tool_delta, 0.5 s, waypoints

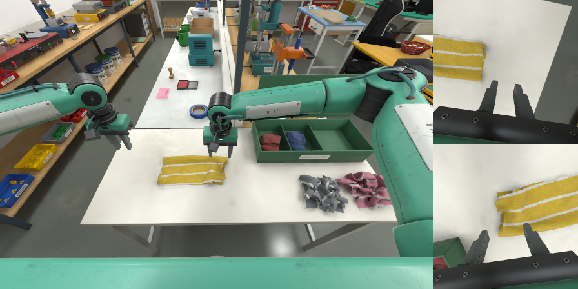R 13 492 383, 1 100 0, -100 1 5, 60. L -321 433 372, -1 100 0, -100 -1 0, 28. Base. Head 0 49. Camera 630, 0 75 66, 100 0 0

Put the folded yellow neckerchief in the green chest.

R491573534499500505503 L500500500 B500500500
